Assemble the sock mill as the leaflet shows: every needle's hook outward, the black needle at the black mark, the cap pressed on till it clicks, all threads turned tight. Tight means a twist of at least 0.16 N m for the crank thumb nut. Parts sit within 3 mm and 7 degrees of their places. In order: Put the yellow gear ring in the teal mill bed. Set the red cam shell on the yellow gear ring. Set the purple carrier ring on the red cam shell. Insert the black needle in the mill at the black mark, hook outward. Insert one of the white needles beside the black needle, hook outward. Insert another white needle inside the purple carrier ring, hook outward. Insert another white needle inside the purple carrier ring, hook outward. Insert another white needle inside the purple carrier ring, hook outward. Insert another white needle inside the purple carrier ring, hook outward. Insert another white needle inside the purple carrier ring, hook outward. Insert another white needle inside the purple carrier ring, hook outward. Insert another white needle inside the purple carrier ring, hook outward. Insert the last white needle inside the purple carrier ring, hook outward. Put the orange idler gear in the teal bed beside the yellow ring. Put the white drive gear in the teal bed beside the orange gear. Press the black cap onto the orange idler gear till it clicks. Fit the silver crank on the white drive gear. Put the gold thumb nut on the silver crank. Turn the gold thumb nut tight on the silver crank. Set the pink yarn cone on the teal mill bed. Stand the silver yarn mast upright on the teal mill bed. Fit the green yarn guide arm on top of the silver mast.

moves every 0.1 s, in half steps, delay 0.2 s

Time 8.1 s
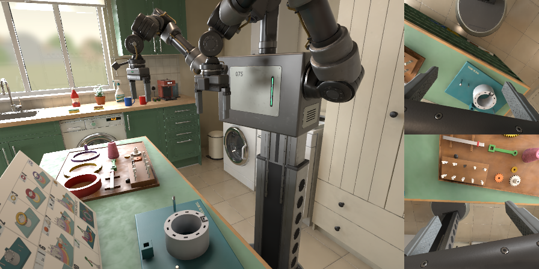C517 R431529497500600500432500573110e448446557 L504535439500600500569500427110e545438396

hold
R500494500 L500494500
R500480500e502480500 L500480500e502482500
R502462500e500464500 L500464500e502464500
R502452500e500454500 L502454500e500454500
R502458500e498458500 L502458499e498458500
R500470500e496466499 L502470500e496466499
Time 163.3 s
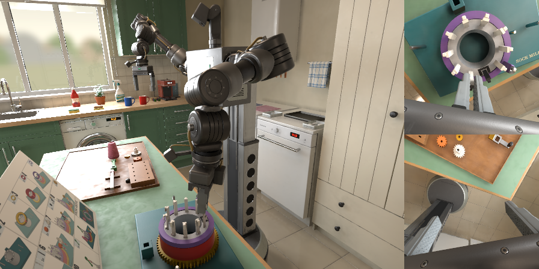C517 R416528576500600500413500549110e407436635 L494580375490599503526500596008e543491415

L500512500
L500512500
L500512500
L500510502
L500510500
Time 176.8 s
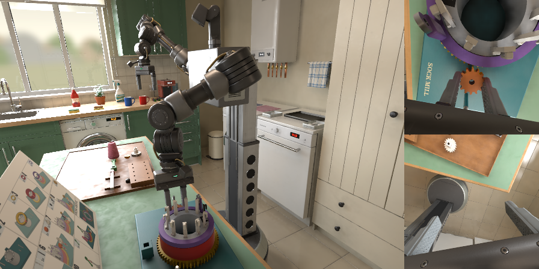C517 R417528586500600500417500557110e413436645 L475600402506598484406500466034e522499414

L500512500
L500512500
L500512500
L500512500
L500512500
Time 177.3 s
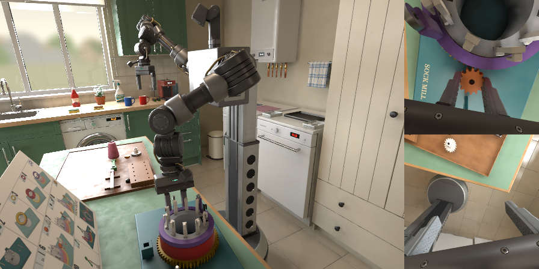C517 R417528586500600500417500557110e413436645 L475603402506598484406500466034e521501415

L500512500
L500510500
L500506500
hold
hold
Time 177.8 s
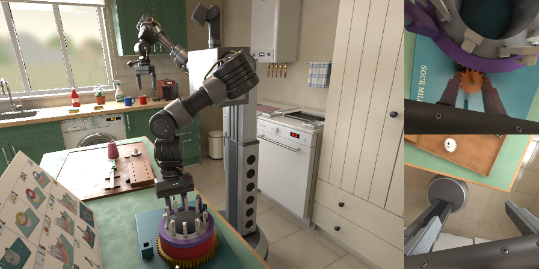C517 R417528586500600500417500557110e413436645 L475606402506598483406500466034e520502415

L500502500500500500513
hold
hold
hold
L500486502
L500458502
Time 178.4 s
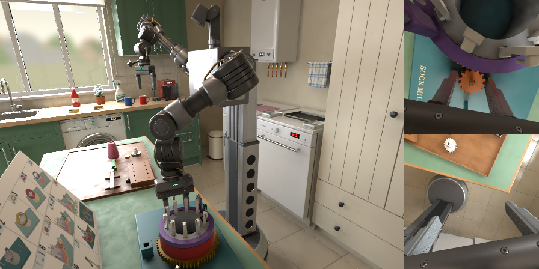C517 R417528586500600500417500557110e413436645 L475606402506598483406500466047e520503415

L493430513501508502500
L478416540504522501500
L462426573506538501492e489456504
L446452600506552499500
L436476616508560500500
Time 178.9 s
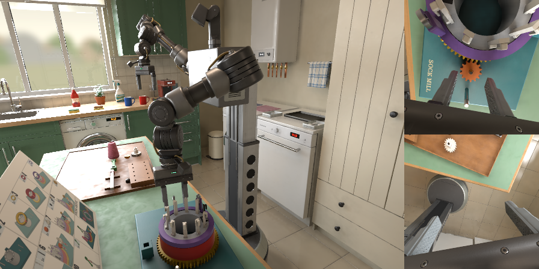C517 R417528585500600500417500557110e413436645 L473595405504599484404499472047e523497414

L433492620508562502500
L435498620505562503500
L435498620505562503500e422494525
L437498621505564505500e416494532
L434496622503564505500
